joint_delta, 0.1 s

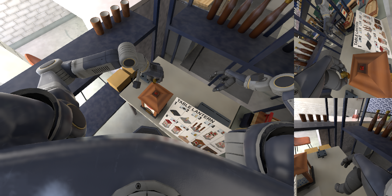R joints 95 79 -99 99 113 -50 -10, 423 -320 333, -9 49 -87, 98 18 0, 58, tips 15 10 125, 24 83 125, 7 83 125, -10 40 66, -21 39 60. L joints 39 68 -88 112 67 -62 -12, 404 8 328, 18 3 -98, -17 99 0, 13, tips 15 -34 124, 23 -63 125, 6 -61 125, -10 -42 56, -22 -42 51. Torso joints 750. Base. Head 8 67. Camera 91 7 807, 38 5 -92, 14 -99 0

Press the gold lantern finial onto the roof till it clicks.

R500501500500500500501500t500500500i500501500m500500500r500500499l500500500 L474493493557461477572487t500488496i499506498m500507497r500500501l500500500 B500500500
